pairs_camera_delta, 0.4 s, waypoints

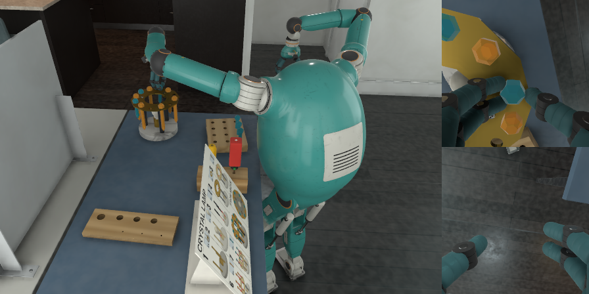R 321 -348 1666, -2 80 60, -99 8 -14, 58, tips 0 -38 145, 12 37 147, -12 36 147. L -280 -285 1607, -3 81 59, 40 -53 74, 18, tips 0 18 145, 12 -18 146, -12 -16 146. Base. Camera 933, 2 -80 -60

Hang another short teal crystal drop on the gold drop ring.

R: position x=+0 y=-1 z=-1 rotation rx=+0.1 ry=+0.0 rz=+0.1 grip=+1 thumb thumb_x=+0 thumb_y=+0 thumb_z=+0 index index_x=+0 index_y=+0 index_z=+0 middle middle_x=+0 middle_y=+0 middle_z=+0 | L: position x=+68 y=-32 z=-28 rotation rx=+0.4 ry=+2.8 rz=+2.2 grip=+13 thumb thumb_x=+0 thumb_y=+7 thumb_z=+0 index index_x=+0 index_y=-5 index_z=+0 middle middle_x=+0 middle_y=-8 middle_z=+0 | base forward=+0 left=+0 turn_left=+0.0
